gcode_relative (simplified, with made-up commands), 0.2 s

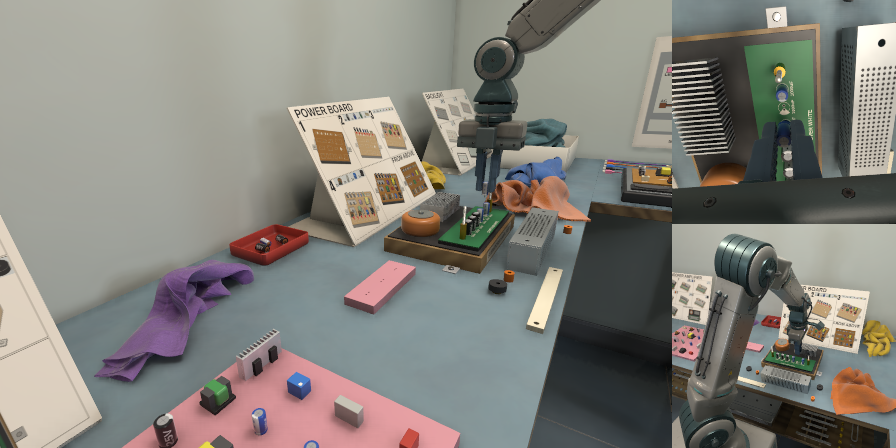R 496 -94 909, 0 0 -100, -100 0 0, 11. Base. Camera 309 660 1105, 56 -76 -35, -81 -58 -4

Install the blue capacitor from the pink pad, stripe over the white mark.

G91 G1 X-0.4 Y-0.9 Z-13.3 A0.0 B0.0 C0.0 S8.2
